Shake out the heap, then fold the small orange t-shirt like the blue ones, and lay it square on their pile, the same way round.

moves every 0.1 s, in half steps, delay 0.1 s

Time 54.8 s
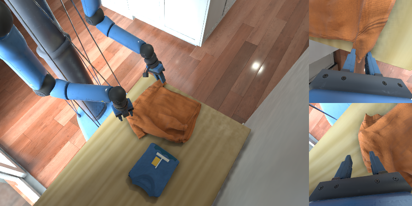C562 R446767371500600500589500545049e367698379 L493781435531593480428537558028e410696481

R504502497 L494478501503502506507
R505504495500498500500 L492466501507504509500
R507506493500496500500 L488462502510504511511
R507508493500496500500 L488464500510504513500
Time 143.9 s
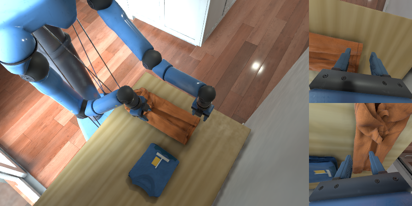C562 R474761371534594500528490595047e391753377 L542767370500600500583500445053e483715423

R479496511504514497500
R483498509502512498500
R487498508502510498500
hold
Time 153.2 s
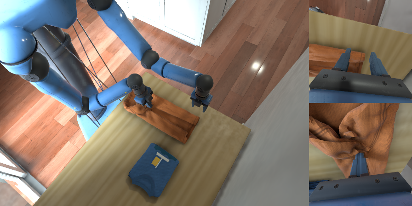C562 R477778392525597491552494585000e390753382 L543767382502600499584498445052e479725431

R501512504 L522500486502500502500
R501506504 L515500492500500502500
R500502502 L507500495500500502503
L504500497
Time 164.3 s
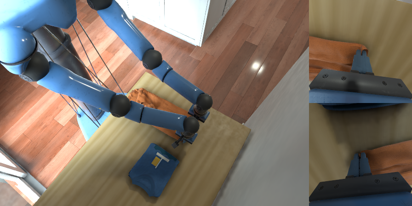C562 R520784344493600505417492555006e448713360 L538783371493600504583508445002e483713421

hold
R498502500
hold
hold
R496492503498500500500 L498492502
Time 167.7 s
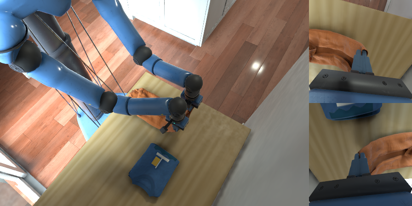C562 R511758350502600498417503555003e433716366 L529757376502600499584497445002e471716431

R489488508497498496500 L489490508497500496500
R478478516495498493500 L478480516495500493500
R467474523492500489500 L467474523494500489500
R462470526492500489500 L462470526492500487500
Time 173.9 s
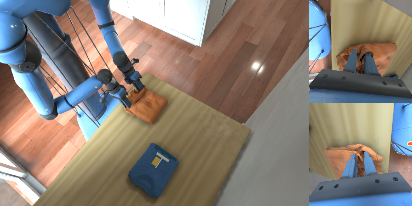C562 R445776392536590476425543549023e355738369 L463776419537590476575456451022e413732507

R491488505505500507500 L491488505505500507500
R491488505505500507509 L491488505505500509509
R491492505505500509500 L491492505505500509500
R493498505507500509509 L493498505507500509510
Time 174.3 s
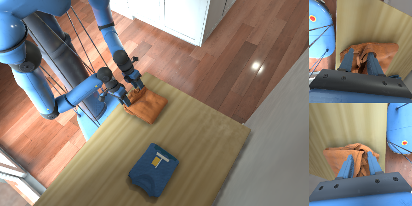C562 R443774394531593479423538551039e356738370 L461774420531593480578463449038e413733505

R495502505507500509500 L495502505507500509500
R493502505505500509509 L493502505505500509508
R493502505505500507500 L491502507505500509500
R492502503505500507505 L493502507505500507505
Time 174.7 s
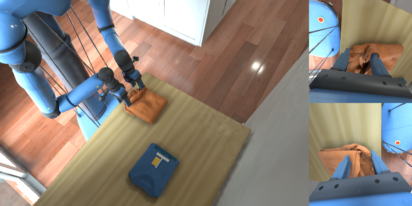C562 R442774395524596483420529553057e358739371 L459774421525596484580471448056e413734502

R494502503505500507500 L495502505505500507500
R494502503503500506500 L496502503
L498500500502500502500
hold
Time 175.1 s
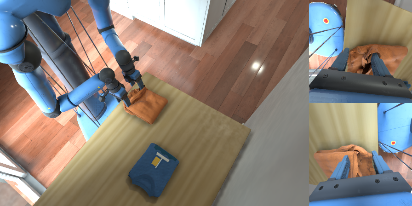C562 R440775395520597486419524553062e358739372 L458775422521597487581476447061e413735501

L500500500
hold
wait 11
L496490503
L494478503
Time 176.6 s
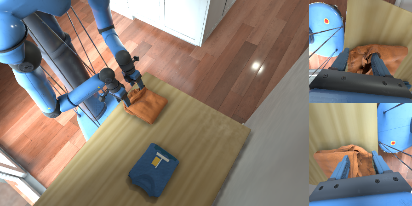C562 R440775395520597486419524553062e358739372 L458775422520597487581476447061e413735500

L493472505
L493470505498500500500
L495474505
L498482502
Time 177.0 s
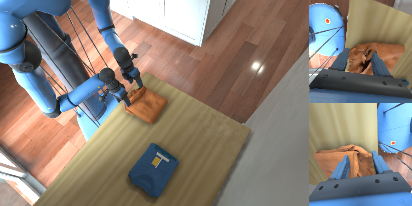C562 R440775395520597486419524553062e358739372 L457769423520597487581476447061e413735501

L504490497
L511496492
L518500487
L522500484
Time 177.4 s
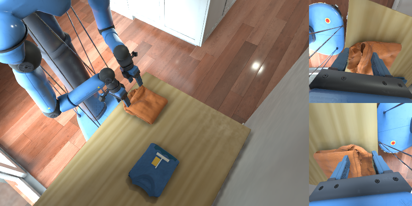C562 R440775395520597486419524553062e358739372 L458766423520597486581475447061e413735499

L520502487
L515506490
L505510495
L498516502
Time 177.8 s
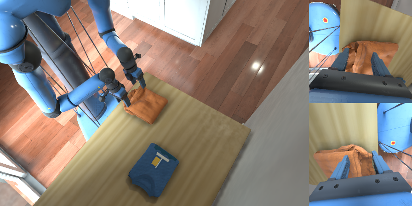C562 R441775395520597486419524553062e358739372 L462767420520597486581476447061e414737494

L495522505
L491524505
L491522505
L495516505
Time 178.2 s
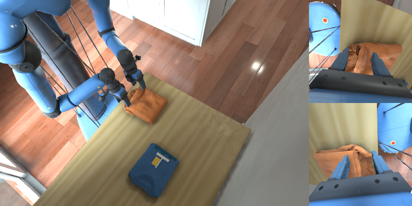C562 R440775395520597486419524553062e358739372 L461772421520597486581476447061e413736498

L496508503
hold
L500500498
hold
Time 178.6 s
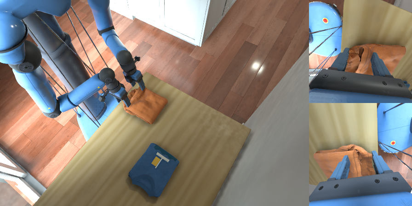C562 R440775395520597486419524553062e358739372 L460774421520597486581476447061e413736499

L500502500
R500506500 L500506502
R500512500 L500512502
R498518500 L500518500
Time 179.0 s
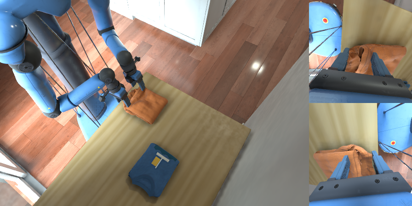C562 R441776395520597486419524553062e358739372 L460775421520597486581476447061e413735499

R498520500500500498503 L500522502500500500503
R498520500 L500524502500500498500
R498520500 L500522502
R500518500 L500518502
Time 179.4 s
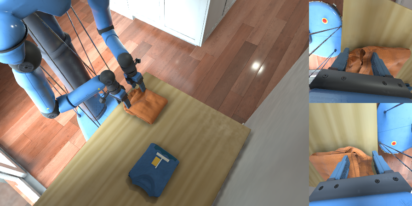C562 R440779395521597486419525553065e357738371 L460779421521597486581475447061e412735500

R500514500 L502514500
L500508500
L500502500498500500497
L500500500500500500496
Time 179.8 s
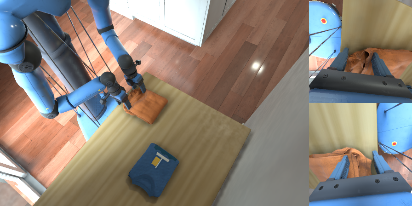C562 R440782395521597486419525553065e356738371 L460782422521597486581475447064e412735500

L500502500500500500509
hold
L500500500500500498490
L500500500500500500503
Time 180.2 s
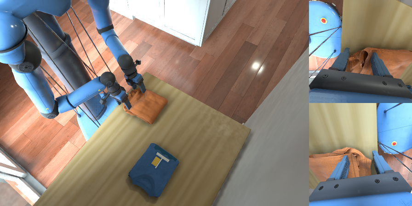C562 R440782395521597486419525553065e356738371 L460782422521597486581475447063e412735501

hold
hold
L498500500500500500500
hold
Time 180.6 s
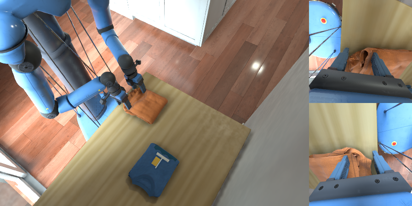C562 R440782395521597486419525553065e356738371 L460782422521597486581475447063e412735500

hold
R500500500500500498491 L500502500500500500490
L500502500500500500490
L500500500500500500490
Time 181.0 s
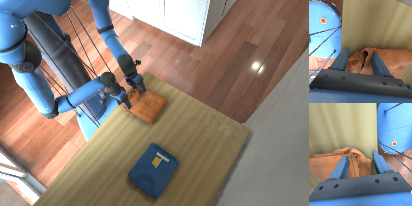C562 R440782395522597486419526553065e356738371 L460782422521597486581475447063e412735501

hold
L500500500500500500503
hold
R500500500500500500490 L500500500500500500493
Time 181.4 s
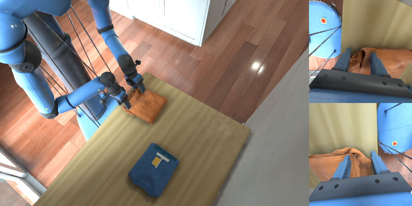C562 R440782395522597486419526553056e356738371 L460783422521597486581475447053e412735501

R502502500500500500490 L502500498
R506502497500500500492 L506502497500500500490
R505502495 L506502497500500500490
R506502497500500500492 L506502497500500500490
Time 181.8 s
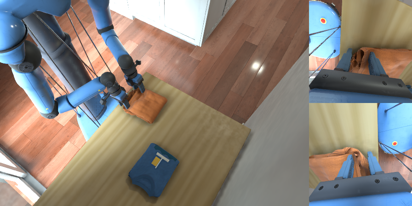C562 R441783395522597486419526553038e356738371 L461783421521597486581474447046e412735500

R506500497 L505502495500500500490
R505498495500500500492 L505500495500500500490
R505498495 L506498497500500500490
R506498497500500500492 L506498497500500500490
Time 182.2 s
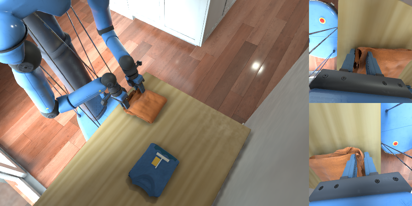C562 R442783394522597486419526553022e356738372 L462783420521597486581474447027e412735498

R506498497 L504498497500500500490
R506498497500500500494 L504498497500500500490
R506498497 L506498497500500500491
R504498497 L506500497500500500493
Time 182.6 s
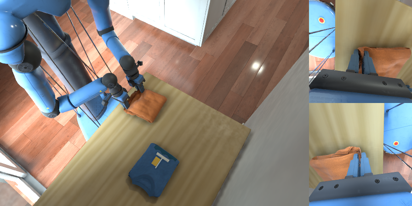C562 R443782394522597486419526553008e357739372 L463782420521597485581474447014e412736498

R504498497 L504500497500500500495
R504498497500500500495 L504500499502500500495
L502502500
hold
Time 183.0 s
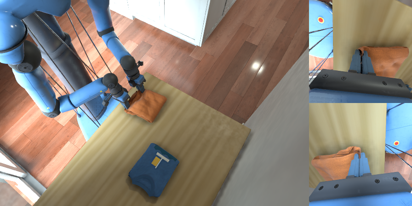C562 R444782393522597486419526553005e358739373 L464782419521597486581474447008e412736496

hold
hold
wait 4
R505484495498500498500 L502486502498500498500
R511466492497500496500 L504468499497500496500
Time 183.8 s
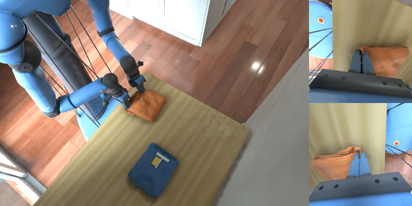C562 R444782393522597486419526553005e358739373 L464781419522597486581474447008e412736497

R515456490497500494500 L508458497497498494500
R517454489495500495500 L509454495495498493500
R517454489495500495500 L509454495495500493500
R515456490495500495500 L511454492497500494500
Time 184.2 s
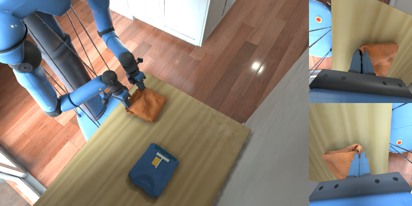C562 R447773391525595484420530552005e360739374 L465773418525595483580470448008e413736496

R515456490495500495500 L515456490497500494500
R519458489495500495500 L518458487495500493500
R522458484495500493500 L522458486495500493500
R526456482495500493500 L528454484495500493500
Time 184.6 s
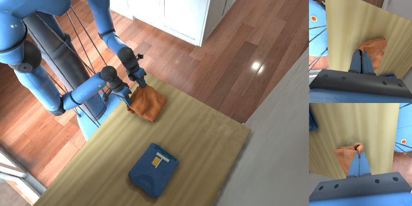C562 R450763389529594481421535551005e364740376 L468764416529594481578465449008e415737493

R526460484495500495500 L526460484497500492500
R522468486497500494500 L522468484497500494500
R513482492 L513482490
R504494497 L504494497
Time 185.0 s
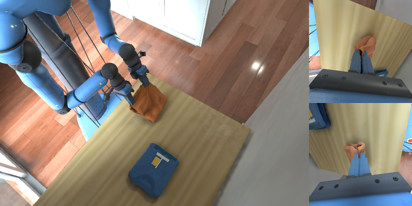C562 R456755385533592478423540550005e370740378 L474755413534592478577460450008e418739486

hold
hold
hold
hold
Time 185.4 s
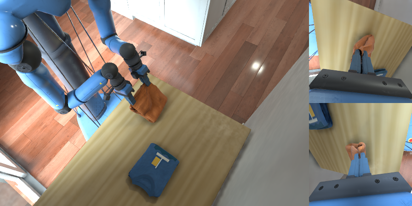C562 R456754385534592478423540550005e370740378 L474754413534592478577460450008e418739485

hold
hold
hold
hold
hold
hold
hold
hold
L500498500
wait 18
R515484490497500496500 L513484490497500496500
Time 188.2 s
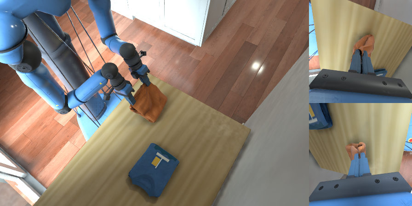C562 R456754385534592478423540550005e370740378 L474754413534592478577460450008e418739485

R527468480495502493500 L527470480495500493500
R536462474493502491500 L536462474495500491500
R542460473493500491500 L542458471495500491500
R542462473495500493500 L542460471495500491500
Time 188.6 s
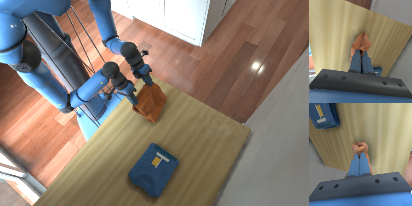C562 R461749381537589475426545549005e375740379 L479749409537589475575455451008e421740480

R540464473495498493500 L538462474495498493500
R537466476495498495500 L535464478495498493500
R535466478497498494500 L533466481497498492500
R533464479497496492500 L530466483497496492500
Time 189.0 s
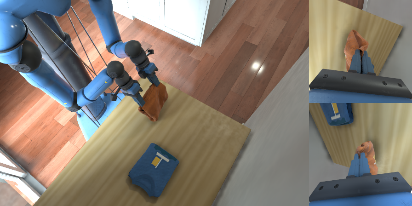C562 R471741375542587472427550547005e385739381 L488740403542586473573450453008e428740470

R529462481495496493500 L526462484495496493500
R524462486495496493500 L520462487495496495500
R522462486495494493500 L517462489495494495500
R519466489497494494500 L513466492497494494500
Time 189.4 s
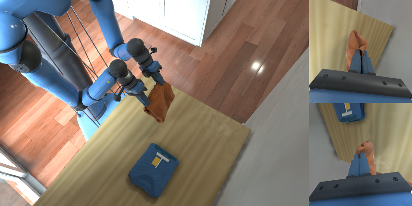C562 R477733371547584471429555543005e392738381 L494732400547584472572445457008e433739463

R513474494497496496500 L509474495497496494500
R508486497 L506486497
hold
hold
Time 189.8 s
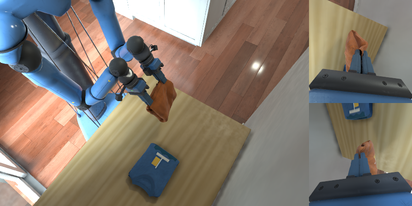C562 R481727370550582471429558540005e397737381 L497727398550582472571442460008e436738458

hold
hold
hold
hold
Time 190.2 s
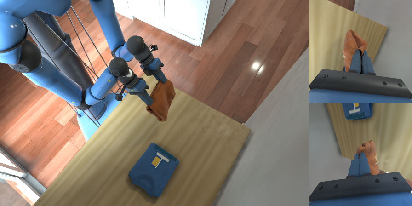C562 R481727370550582471429558540005e397737381 L497727398550582472571442460008e436739459

hold
hold
hold
hold
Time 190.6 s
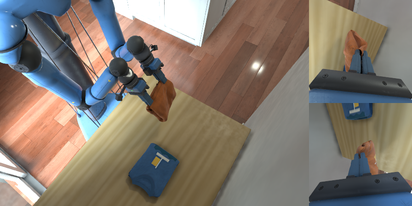C562 R481727370550582471429558540005e397737381 L497727398550582472571442460008e436739459

hold
hold
hold
hold
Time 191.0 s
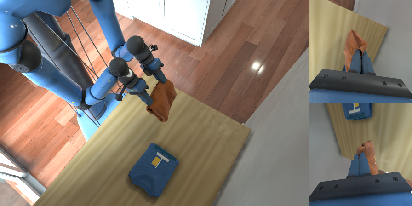C562 R481727370550582471429558540005e397737381 L497727398550582472571442460008e436739459

hold
hold
hold
hold
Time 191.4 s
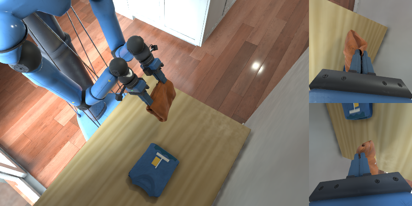C562 R481727370550582471429558540005e397737381 L497727398550582472571442460008e436739459

hold
B499501500
B498503498
B496507494
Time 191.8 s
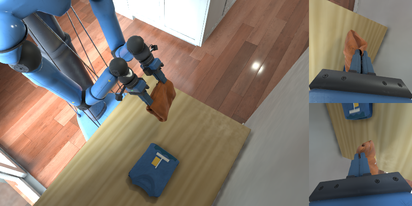C562 R480727370550582471429558540005e397737381 L497727399550582472571442460008e436739459

B493513490
B490518486
B488523482
B486527478
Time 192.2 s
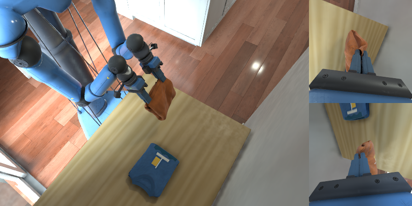C562 R478727374549582469431558543005e394737390 L495727402549582470569442457008e437739465

B484531474
B482535472
B481538469
B479540467
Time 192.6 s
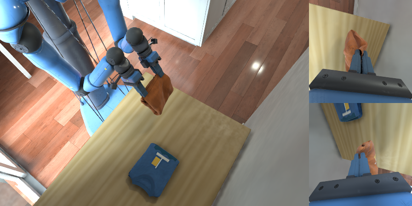C562 R473727382546582466434558548005e392737401 L493727409547582466566442452008e439739474

B478543465
B477545464
B477546463
B477546463
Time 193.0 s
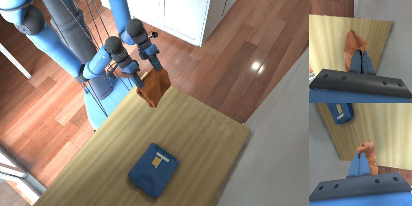C562 R468727395542582461440558555005e389737422 L490727419543582461560442445008e444739489

B477546463
B477545463
R500500498 B477544464
B478542465
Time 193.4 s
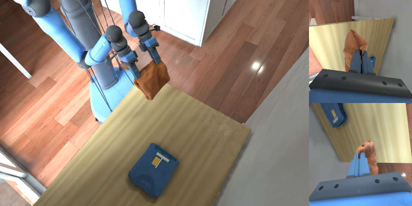C562 R465727408537582456446558562004e389737444 L489727429538582456554442439008e452739505

B479540467
B481537470
B483534473
B485530476
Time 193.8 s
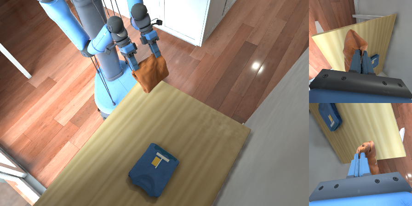C562 R462727420533582452453558567004e391737464 L489727439533581452547442434007e459739518

B486526479
B489521483
B491516487
B494510491
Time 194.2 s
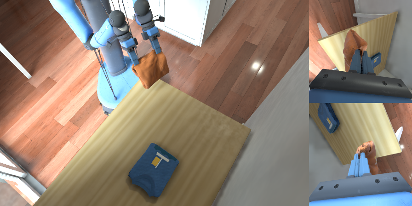C562 R462727427530582450457558569004e394737476 L490727444530581451543442431007e465739526

B497505495
B500503497
B501507494
B503515487
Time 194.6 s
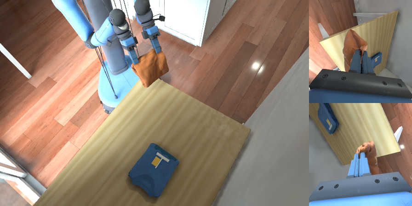C562 R461727428529582450458558570004e395737480 L490727445530581450542442430007e468739527

B505525480
B507533473
B509541466
B511547461
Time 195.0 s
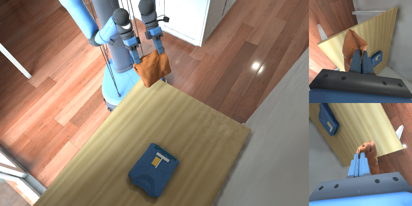C562 R465727428526582448463558573004e401737484 L495727443526581448537442427007e476739527

B512552456
B513556452
B515560448
B516563445
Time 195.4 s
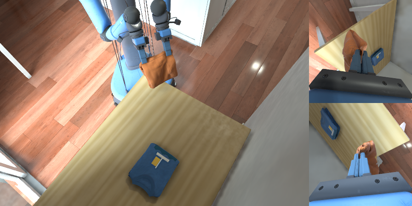C562 R473727428518582445474558577004e416737492 L505727439519581445526442423007e497739525

B516565444
B516565444
B517565444
B516564445
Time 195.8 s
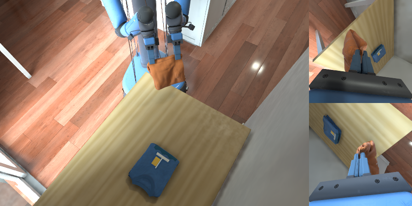C562 R485727426507582443489558581004e443737500 L517727430507581442511442419007e529739515

B515561447
B514558450
B513553454
B511548459
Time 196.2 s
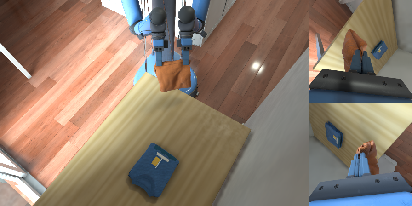C562 R492727423498582442501558582004e459737502 L525727423499581442499442419007e546739506

B509541465
B508535471
B506527477
B504519483
